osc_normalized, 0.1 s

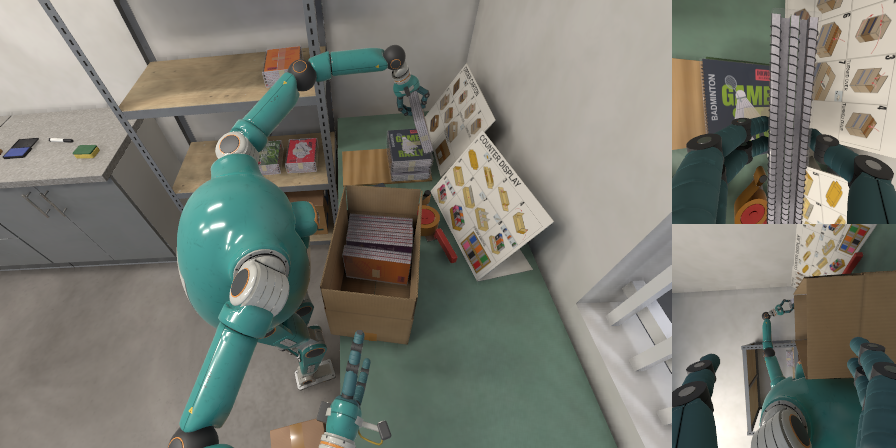R 154 -440 341, 59 81 0, 0 0 -100, 126, tips 0 -75 146, 12 74 146, -12 74 147. L 694 328 281, 43 1 -90, 85 -34 40, 31, tips 0 28 144, 12 -20 146, -12 -20 146. Base. Camera 89 -650 1015, 15 61 -78, 94 -34 -9

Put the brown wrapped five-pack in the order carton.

[0.000, 0.000, 0.000, 0.000, 0.000, 0.000, -1.00, 0.000, 0.000, 0.000, 0.000, 0.000, 0.000, 0.000, 0.000, 0.000, -0.090, -0.085, 0.112, 0.011, 0.010, -0.070, 0.75, 0.000, 0.000, 0.000, 0.000, 0.000, 0.000, 0.000, 0.000, 0.000, 0.000, 0.000, 0.000]
